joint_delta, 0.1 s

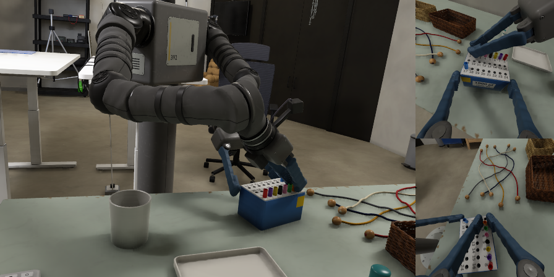R joints 50 44 -34 63 -112 91 -92, 677 -330 91, 30 66 -69, 91 -42 0, 9. L joints 62 -21 -89 59 30 -72 -87, 592 -330 59, 74 -34 -57, -42 -91 0, 119. Camera 887 -1040 372, -51 82 -27, 83 54 8

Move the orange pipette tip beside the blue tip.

R500500500500500500500498 L500500500500500501500489
